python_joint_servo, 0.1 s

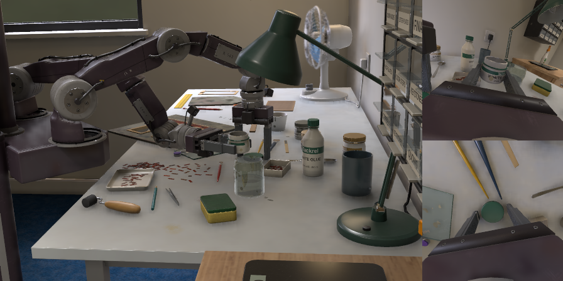R joints 14 60 55 0 65 -40, 553 -311 15, 0 0 -100, 44 -90 0, 74. L joints -49 76 72 150 61 16, 424 -403 83, 26 -97 0, -97 -26 0, 58. Torso joints 513. Camera -511 -1544 501, 57 78 -26, 80 -60 -4
right.servo_j([0.241, 1.044, 0.967, -0.005, 1.128, -0.691])
right.gripper.move(0.074)
left.servo_j([-0.850, 1.318, 1.260, 2.611, 1.071, 0.274])
left.gripper.move(0.058)
torso.move(0.513)

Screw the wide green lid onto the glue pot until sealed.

right.servo_j([0.242, 1.040, 0.972, -0.005, 1.125, -0.692])
left.gripper.move(0.048)
